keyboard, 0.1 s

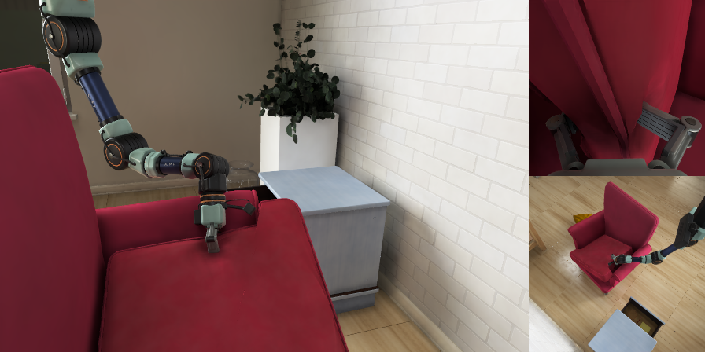R -111 514 819, 9 85 -52, -3 -52 -85, 85. Base. Camera 1071, 0 34 94, 100 -1 0

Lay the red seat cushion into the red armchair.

> r2 w3 x9
